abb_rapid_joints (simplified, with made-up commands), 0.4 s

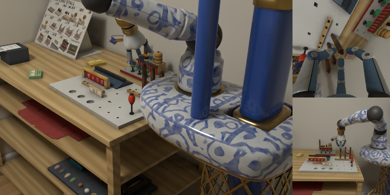R joints -66 67 -84 129 58 52 42, 405 -78 154, -2 -40 -92, -4 -91 40, 28, tips 0 -22 147, 19 11 146, -19 11 147. Torso joints 589. Base. Camera -579 870 647, 64 -63 -43, -70 -72 1
MoveAbsJ [-66.1,66.8,-84.1,128.6,58.3,52.4,41.8], v10, fine, tool0;
g_MoveTo 28.2;
Set_thumb [0.0,-22.0,146.5];
Set_index [19.4,11.3,146.4];
Set_middle [-19.1,10.6,147.0];
Set_torso [589.5];
Set_base [0.0,0.0,0.0];

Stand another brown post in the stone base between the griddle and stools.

MoveAbsJ [-64.6,68.7,-79.7,129.0,62.8,49.8,40.6], v80, fine, tool0;
g_MoveTo 28.5;
Set_index [19.4,11.4,146.4];
Set_middle [-19.6,10.3,146.9];
